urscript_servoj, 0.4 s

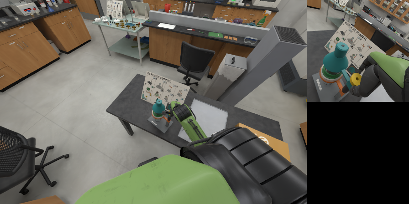R joints -14 21 130 -83 43, 391 -259 268, 4 7 -100, 87 -50 0, 23, tips 15 20 124, 15 73 125, 6 43 74, -10 41 66. Torso joints 906. Base. Camera 117 -25 890, 53 -20 -83, -35 -94 0
servoj([-0.2523, 0.3663, 2.2751, -1.4486, 0.7480])
rq_move(194)
set_thumb([0.015, 0.020, 0.124])
set_index([0.015, 0.073, 0.125])
set_middle([0.006, 0.043, 0.074])
set_ring([-0.010, 0.041, 0.066])
set_torso([0.906])
set_base([0.000, 0.000, 0.0000])

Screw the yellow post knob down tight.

servoj([-0.2274, 0.3336, 2.2669, -1.4501, 0.4271])
set_middle([0.006, 0.044, 0.073])
set_ring([-0.010, 0.040, 0.065])
set_base([0.000, 0.000, -0.0001])
